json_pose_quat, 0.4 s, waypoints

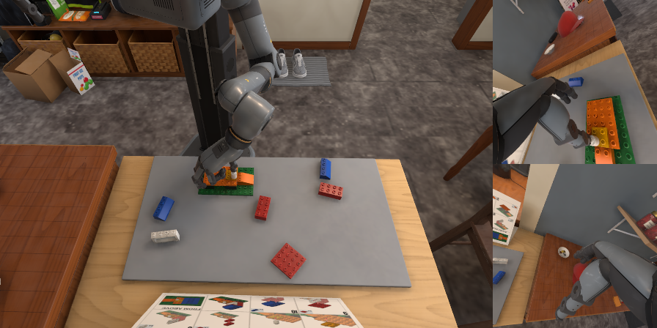R 526 43 476, 0 0 -100, 100 0 0, 96, tips 17 -13 122, 29 106 123, 6 107 125, -18 107 121. L 426 363 95, 1 1 -100, -80 60 0, 76, tips 17 0 123, 28 -93 125, 6 -93 124, -13 -40 66. Base. Camera 768 633 743, -51 -27 -81, -45 89 -2
{"right": {"position": [0.526, 0.043, 0.476], "rotation": [0.000, -0.707, -0.707, 0.000], "gripper": 0.096, "thumb": [0.017, -0.013, 0.122], "index": [0.029, 0.106, 0.123], "middle": [0.006, 0.107, 0.125], "ring": [-0.018, 0.107, 0.121]}, "left": {"position": [0.426, 0.363, 0.095], "rotation": [0.005, -0.446, 0.895, 0.003], "gripper": 0.076, "thumb": [0.017, 0.000, 0.123], "index": [0.028, -0.093, 0.125], "middle": [0.006, -0.093, 0.124], "ring": [-0.013, -0.040, 0.066]}, "base": [0.000, 0.000, 0.000]}

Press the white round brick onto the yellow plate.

{"left": {"position": [0.424, 0.362, 0.081], "rotation": [0.007, -0.446, 0.895, -0.001], "thumb": [0.017, -0.001, 0.123], "ring": [-0.013, -0.040, 0.067]}}
